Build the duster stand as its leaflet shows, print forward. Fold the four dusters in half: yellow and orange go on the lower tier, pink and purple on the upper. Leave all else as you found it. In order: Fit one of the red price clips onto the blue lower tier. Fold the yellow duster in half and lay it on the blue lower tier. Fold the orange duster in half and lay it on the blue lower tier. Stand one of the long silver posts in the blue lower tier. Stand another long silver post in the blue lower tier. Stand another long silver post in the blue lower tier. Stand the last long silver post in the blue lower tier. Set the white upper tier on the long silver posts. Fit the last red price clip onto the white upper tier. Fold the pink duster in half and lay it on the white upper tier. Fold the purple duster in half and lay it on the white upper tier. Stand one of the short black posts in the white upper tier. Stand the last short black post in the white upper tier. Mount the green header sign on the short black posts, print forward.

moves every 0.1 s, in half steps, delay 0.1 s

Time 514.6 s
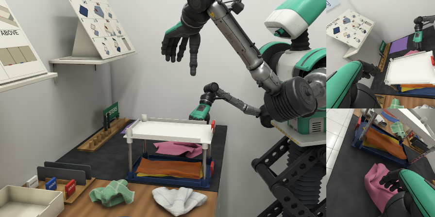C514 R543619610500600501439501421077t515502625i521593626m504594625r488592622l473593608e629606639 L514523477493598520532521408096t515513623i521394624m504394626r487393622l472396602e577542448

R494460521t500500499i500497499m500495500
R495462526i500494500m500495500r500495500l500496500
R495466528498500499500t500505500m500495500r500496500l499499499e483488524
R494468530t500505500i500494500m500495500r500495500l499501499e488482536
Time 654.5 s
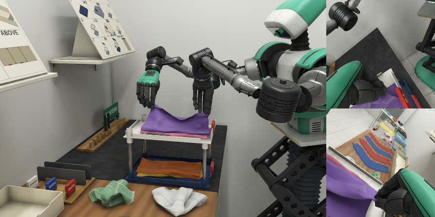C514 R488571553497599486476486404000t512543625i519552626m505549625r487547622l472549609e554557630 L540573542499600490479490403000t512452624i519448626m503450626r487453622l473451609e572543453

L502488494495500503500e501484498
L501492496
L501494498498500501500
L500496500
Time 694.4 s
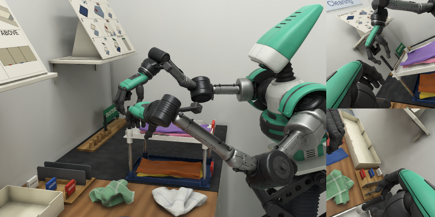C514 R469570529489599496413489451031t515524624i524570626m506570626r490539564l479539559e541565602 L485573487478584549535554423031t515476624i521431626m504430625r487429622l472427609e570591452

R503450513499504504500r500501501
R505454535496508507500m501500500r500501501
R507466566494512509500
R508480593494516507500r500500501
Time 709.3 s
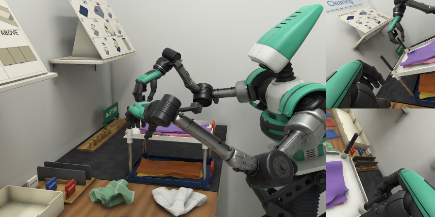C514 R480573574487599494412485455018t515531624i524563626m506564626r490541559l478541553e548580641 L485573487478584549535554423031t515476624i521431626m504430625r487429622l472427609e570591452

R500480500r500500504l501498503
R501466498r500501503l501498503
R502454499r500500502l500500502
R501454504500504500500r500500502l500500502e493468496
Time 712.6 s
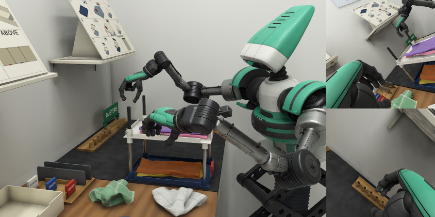C514 R461576600480598502403480510032t515523624i524570626m506570626r490540566l479539559e538580656 L499573467468584543551554433031t515476624i521431626m504430625r487429622l472427609e588591452

hold
hold
hold
hold
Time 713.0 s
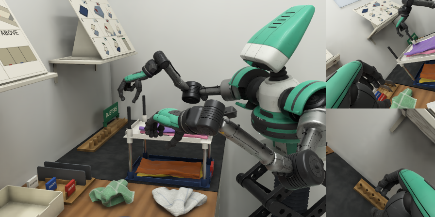C514 R462575599480598502403480509032t515523624i524570626m506570626r490540566l479539559e536580655 L500573466467584543551554433031t515476624i521431626m504430625r487429622l472427609e590591452

hold
hold
hold
R498504508
R496510515
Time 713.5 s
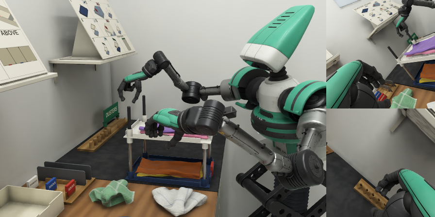C514 R461576599480598502403480509032t515523624i524570626m506570626r490540566l479539559e536580655 L500573466467584543551554433031t515476624i521431626m504430625r487429622l472427609e590591452

R493518527500502500500
R489524534
R486530544500504500500
R484534554
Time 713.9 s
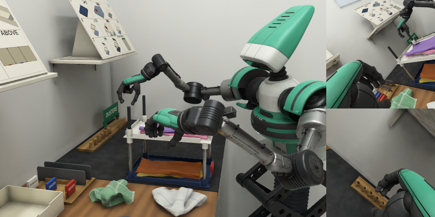C514 R459580605480598502403480510032t515523624i524570626m506570626r490540566l479539559e538581658 L500573466467584543551554433031t515476624i521431626m504430625r487429622l472427609e590591452

R481538565499504498500
R478538573499506498500
R476536576500506500500
R475534578500506500500
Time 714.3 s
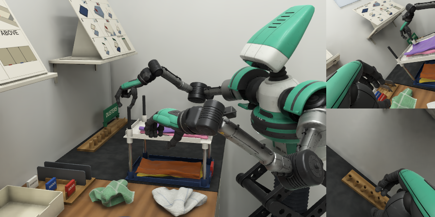C514 R455588618481598503403481514032t515523624i524570626m506570626r490540566l479539559e544582665 L500573466467584543551554433031t515476624i521431626m504430625r487429622l472427609e590591452

R476528581
R476522581500504500500
R476518583500504500500e524484525
R478516583500504500500
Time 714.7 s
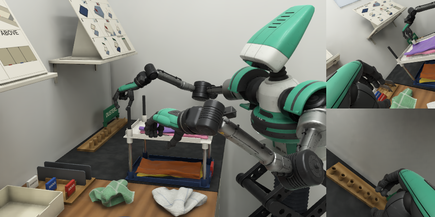C514 R450593635481598503403481517032t515523624i524570626m506570626r490540566l479539559e550581671 L500573466467584543551554433031t515476624i521431626m504430625r487429622l472427609e590591452

R477514585500504500500
R477512587500504500500
R475510586
R475510586499504502500
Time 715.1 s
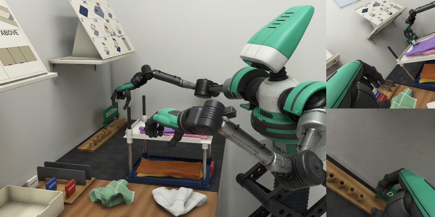C514 R445596653482598503404482519032t515523624i524570626m506570626r490540566l479539559e553579674 L500573466467584543551554433031t515476624i521431626m504430625r487429622l472427609e590591452

R473510586
R473510586502504501500
R470506583
R466504580
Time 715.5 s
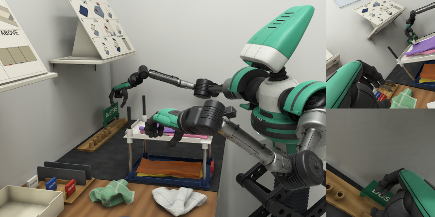C514 R439599671482598504404481522032t515523624i524570626m506570626r490540566l479539559e553579674 L500573466467584543551554433031t515476624i521431626m504430625r487429622l472427609e590591452

R468504572
R470504565
R473502553
R478500542499500502500
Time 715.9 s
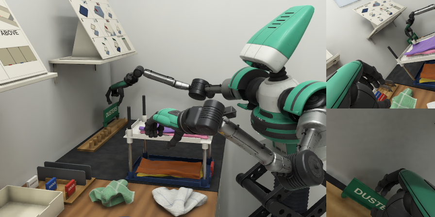C514 R432600686482598504404481522032t515523624i524570626m506570626r490540566l479539559e546578668 L499573466467584543551554433031t515476624i521431626m504430625r487429622l472427609e590591452

R484500531
R488498522
R493498511502500501500
hold
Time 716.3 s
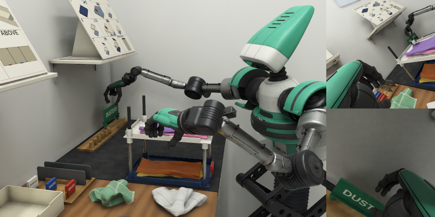C514 R429600691481598504404481522032t515523624i524570626m506570626r490540566l479539559e541575663 L500573466467584543551554433031t515476624i521431626m504430625r487429622l472427609e590591452

hold
hold
R499500504
R496502507
R494504509
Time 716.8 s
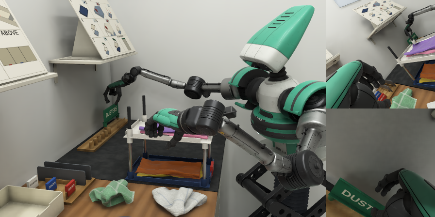C514 R429600692481598504404481522032t515523624i524570626m506570626r490540566l479539559e540575662 L500573466467584543551554433031t515476624i521431626m504430625r487429622l472427609e590591452

R493506511
R493510511
R494514509t500501500i499498500m500499500
R497516505i500499500
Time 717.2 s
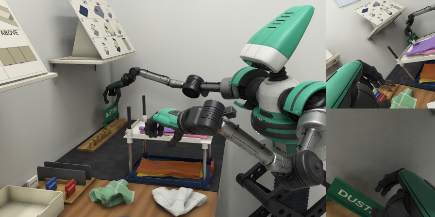C514 R427602694481598504404481522032t515523624i524570626m506570626r490540566l479539559e538573659 L499573466467584543551554433031t515476624i521431626m504430625r487429622l472427609e590591452

R499516504t500502500i500498500m500498500
R500518500t500504499i500497499m500497499
R498520499t500501500i500499500m500499500
R500520500
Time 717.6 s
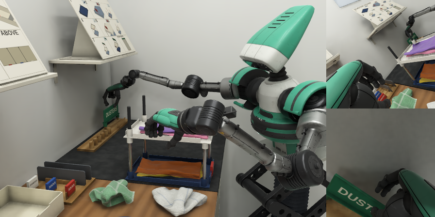C514 R427606695481598504404481522027t515526624i524568625m506568625r490540566l479539559e537573658 L500573466467584543551554433031t515476624i521431626m504430625r487429622l472427609e590591452

R500516500
R500512500
R500510500t500501500i500499500
hold
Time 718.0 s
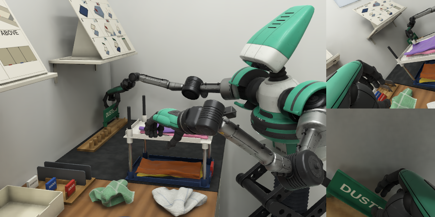C514 R427609695481598504404481522027t515526624i524568626m506568625r490540566l479539559e537574658 L500573466467584543551554433031t515476624i521431626m504430625r487429622l472427609e590591452

hold
hold
Rt500504500i500494500m500495500
hold
Rt500504500i500494500m500494500
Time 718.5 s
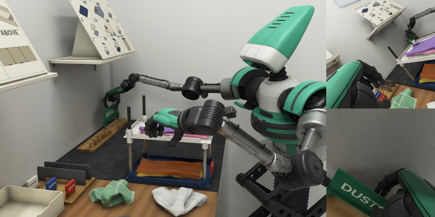C514 R427610695481598504404481522024t515527624i524566626m506567626r490540566l479539559e537575658 L500573466467584543551554433031t515476624i521431626m504430625r487429622l472427609e590591452

Rt500504500i500494500m500494500
Rt500504500i500494500m500494500
Rt500504500i500493499m500494499
Rt500504500i500493499m500494499
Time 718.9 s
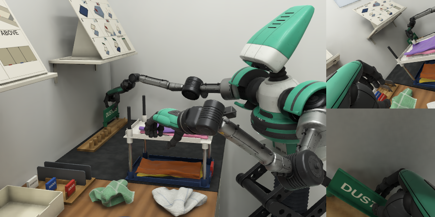C514 R427610695481598504404481522011t515532624i524558626m506559626r490540566l479539559e537575658 L500573466467584543551554433031t515476624i521431626m504430625r487429622l472427609e590591452

Rt500504500m500495500
Rt500502500i500498500m500496500
Rt500504499i499499500m500500499
Rt501510497i498496498m500498498r500500498l500500498
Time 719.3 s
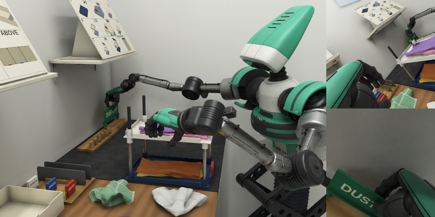C514 R427610695481598504404481522003t515535625i525553626m506553625r490540566l479539559e537575658 L500573466467584543551554433031t515476624i521431626m504430625r487429622l472427609e590591452

Rt502515495i498493497m499495497r500500497l501500497
Rt502515495i498492497m499494497
Ri498491497m499493497r500500497l501501498
Rt501514495r500500497l500500498
